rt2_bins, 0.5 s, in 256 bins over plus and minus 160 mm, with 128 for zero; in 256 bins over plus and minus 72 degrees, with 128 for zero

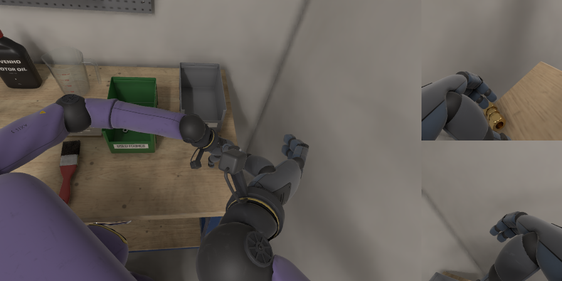R 456 -113 1338, 54 70 -47, 77 -63 -5, 83, tips 17 -11 104, 26 92 107, 7 92 107. L 602 4 962, 7 0 -100, -71 70 -5, 53, tips 17 -6 106, 26 -74 107, 7 -74 107. Camera 210 -172 1669, 50 30 -81, 64 -76 11

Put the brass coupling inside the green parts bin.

0 128 128 128 128 128 128 0 128 128 128 128 128 128 128 128 128 140 126 129 118 137 189 92 128 128 128 128 128 128 128 128 128
